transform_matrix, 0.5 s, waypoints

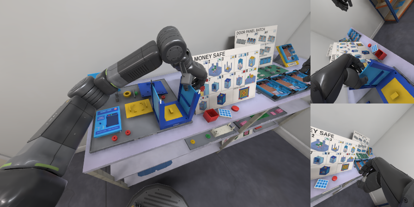R 498 -352 303, 25 -9 -96, 91 -33 26, 20, tips 15 29 124, 21 64 125, 4 64 125, -13 65 121, -28 67 109. L 535 -55 186, 26 5 -97, -34 94 -4, 20, tips 16 -29 124, 22 -64 125, 4 -65 126, -13 -65 121, -27 -66 109. Base. Head 12 38. Camera 154 15 473, 67 16 -73, 20 -98 -3
right matrix: 0.343 0.907 0.246 0.498 0.939 -0.331 -0.091 -0.352 -0.001 0.262 -0.965 0.303; gripper: 0.020; thumb: 0.015 0.029 0.124; index: 0.021 0.064 0.125; middle: 0.004 0.064 0.125; ring: -0.013 0.065 0.121; little: -0.028 0.067 0.109
left matrix: -0.904 -0.343 0.257 0.535 -0.341 0.939 0.051 -0.055 -0.259 -0.042 -0.965 0.186; gripper: 0.020; thumb: 0.016 -0.029 0.124; index: 0.022 -0.064 0.125; middle: 0.004 -0.065 0.126; ring: -0.013 -0.065 0.121; little: -0.027 -0.066 0.109
base: 0.000 0.000 0.000
head: 0.202 0.663

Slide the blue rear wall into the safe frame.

right middle: 0.004 0.063 0.125; little: -0.028 0.066 0.110
left matrix: -0.904 -0.343 0.257 0.535 -0.342 0.938 0.051 -0.055 -0.259 -0.042 -0.965 0.260; gripper: 0.021; thumb: 0.015 -0.029 0.124; ring: -0.012 -0.065 0.121; little: -0.027 -0.067 0.109
